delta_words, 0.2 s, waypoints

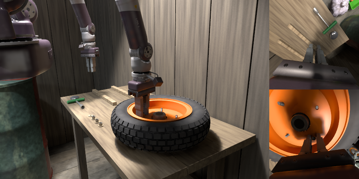R 17 286 718, -1 100 0, -69 -1 -72, 20. L -253 193 1166, 0 100 0, -90 0 43, 13. Base. Camera 380, -1 27 96, 100 4 0

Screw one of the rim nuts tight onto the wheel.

R left 1 ccw 3 close 13 L right 0 B500500500
